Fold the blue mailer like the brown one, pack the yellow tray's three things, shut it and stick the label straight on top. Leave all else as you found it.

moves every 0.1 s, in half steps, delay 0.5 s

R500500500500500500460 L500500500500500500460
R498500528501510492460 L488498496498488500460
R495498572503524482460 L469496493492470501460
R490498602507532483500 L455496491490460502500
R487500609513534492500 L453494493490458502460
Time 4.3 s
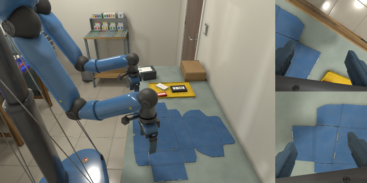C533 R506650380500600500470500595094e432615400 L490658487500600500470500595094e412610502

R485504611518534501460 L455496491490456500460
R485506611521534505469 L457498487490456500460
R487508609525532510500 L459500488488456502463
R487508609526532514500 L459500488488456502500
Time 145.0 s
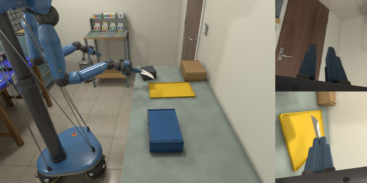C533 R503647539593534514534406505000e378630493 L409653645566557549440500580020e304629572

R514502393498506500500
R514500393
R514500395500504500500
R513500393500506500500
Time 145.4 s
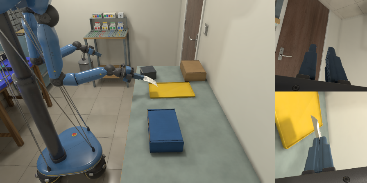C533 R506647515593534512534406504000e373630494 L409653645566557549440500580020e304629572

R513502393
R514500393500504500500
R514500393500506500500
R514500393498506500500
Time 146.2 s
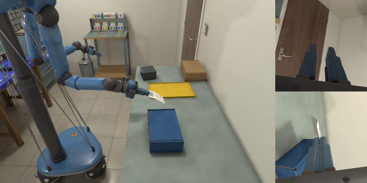C533 R513647468594534506534406501000e384630495 L409653645566557549440500580020e304629572

R513500401
R507500440500504500500
R501500480
hold
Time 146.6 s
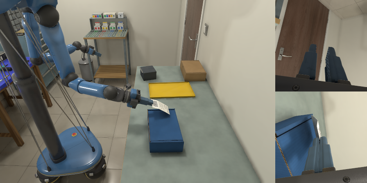C533 R516648445594534503534406501000e395629488 L409653645566557549440500580020e304629572

hold
hold
hold
R508518499
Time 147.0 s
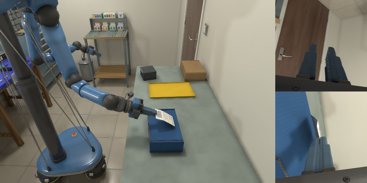C533 R519648425594534500534406500000e404626478 L409653645566557549440500580020e304629572

R512534500
R504538501
R492534501
R486532500
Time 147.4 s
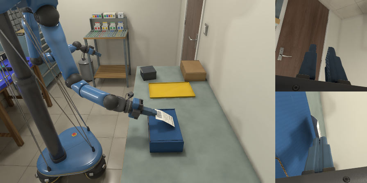C533 R519648425594534499534406500000e403626478 L409653645566557549440500580020e304629572

R486532500
R488528500
R492526501
R496516499
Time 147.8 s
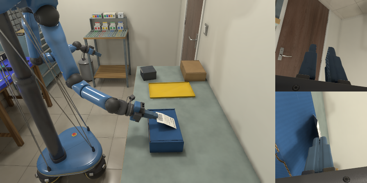C533 R520654425594534499534406500000e405626477 L409653645566557549440500580020e304629572

hold
hold
hold
hold
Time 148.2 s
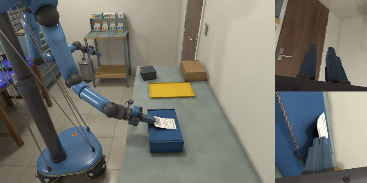C533 R517660425594534499534406500000e403626478 L409653645566557549440500580020e304629572

R500498500500500500510
R500498500500500500508
hold
hold
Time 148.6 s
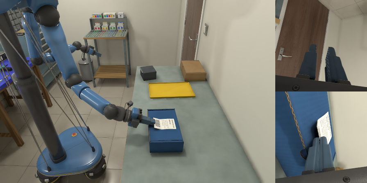C533 R517663425594534499534406500000e403626478 L409653645566557549440500580020e304629572

hold
R500498500
R496496499
R480496501
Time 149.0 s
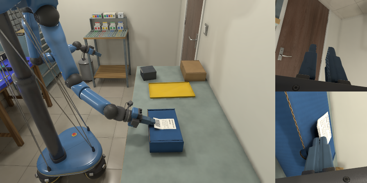C533 R517662425594534499534406500000e403626478 L409653645566557549440500580020e304629572

R465494501500500502500
R474484500499500504500
R498474500499500506500
R533486499502500516500
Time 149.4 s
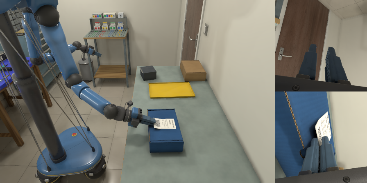C533 R517662425594534499534406500006e403626478 L409653645566557549440500580020e304629572

R555504498501500522500
R543524498500500516500
R514536500
R498524500
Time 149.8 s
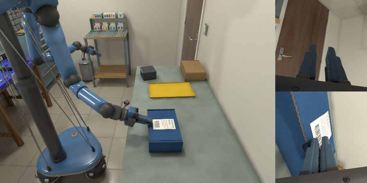C533 R512660425594535499535406500006e400628480 L409653645566557549440500580020e304629572

R500504500500500500500
R516490500
R536478500
R551482500
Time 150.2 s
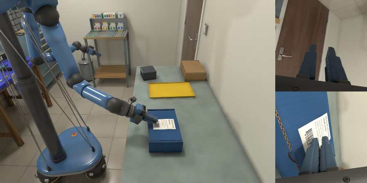C533 R520661425589546499546411500006e407625476 L409653645566557549440500580020e304629572

R549498499
R526514500
R506522501
R498516500
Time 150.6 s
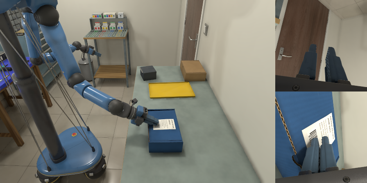C533 R521662425588547499547412500006e408625475 L409653645566557549440501580020e304629572

R500504500
R516492498
R533480499
R547482499
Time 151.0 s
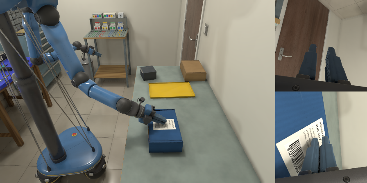C533 R531662425588547499547412500006e415621472 L409653645566557549440500580020e304629572

R544498501
R526514500
R506522499
R500516500
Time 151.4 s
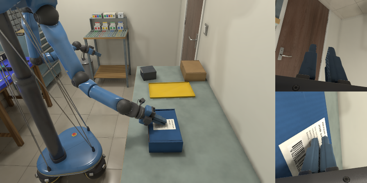C533 R532662425588547499547412500006e417621472 L409653645566557549440500580020e304629572

hold
hold
hold
R494468499500500502540
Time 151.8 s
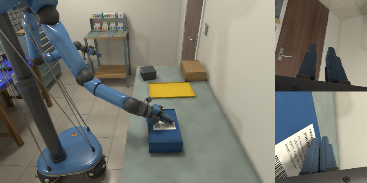C533 R541662425588547499547412500006e424616469 L409653645566557549440500580020e304629572

R484430500500500502540
R456426499500500500540
R423450502500500500540
R405468501500500500540
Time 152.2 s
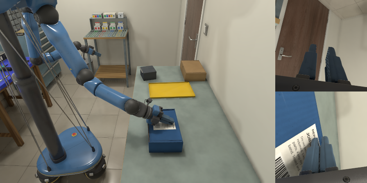C533 R541663425589546499546411500005e425616468 L409653645566557549440501580020e304629572

R400480503500500500540
R400488503500500500528
R401490501
R401488501
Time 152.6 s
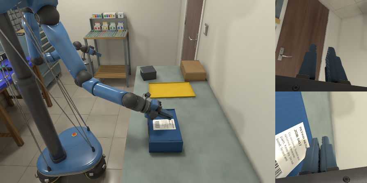C533 R536652425588547499547412500013e419620471 L410653645566557549440500580020e304629572

R407488502
R441492503
hold
R498502500
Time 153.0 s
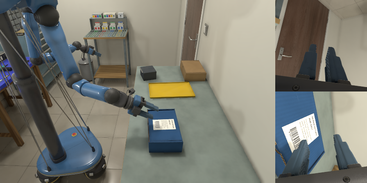C533 R515647425588547498547412500046e403627478 L409653645566557549440500580020e304629572

hold
hold
hold
hold
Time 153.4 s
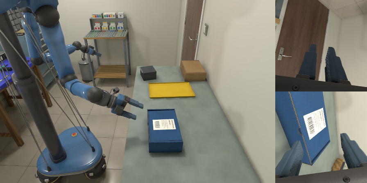C533 R497644425588547499547412500070e393629485 L409653645566557549440500580020e304629572

hold
hold
hold
hold
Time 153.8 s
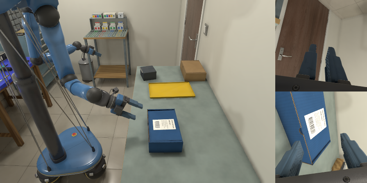C533 R497645425588547499547412500070e393629485 L409653645566557549440500580020e304629572

hold
hold
hold
hold
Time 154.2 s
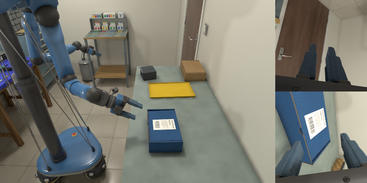C533 R496645425588547499547412500070e393629485 L409653645566557549440500580020e304629572

hold
hold
hold
hold
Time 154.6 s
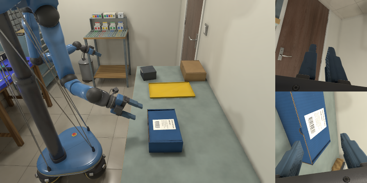C533 R497645425588547499547412500070e393629485 L409653645566557549440500580020e304629572

hold
hold
hold
hold
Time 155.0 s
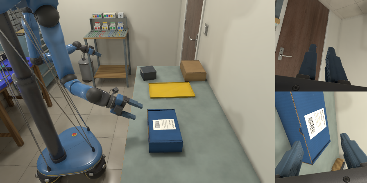C533 R497645425588547499547412500070e393629485 L409653645566557549440500580020e304629572

done
